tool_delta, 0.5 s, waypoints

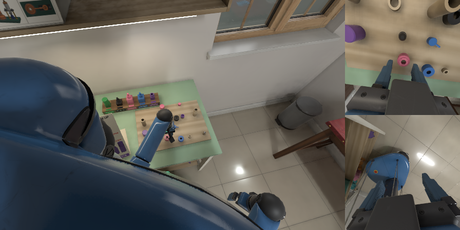R 304 760 -13, 0 100 0, 82 0 -57, 94. L -37 825 346, 0 100 -1, 98 0 20, 48. Base. Head 30 59. Camera 891, 0 86 51, 100 0 0

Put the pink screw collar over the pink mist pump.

R500500500 L501503541500500499500 B500500500
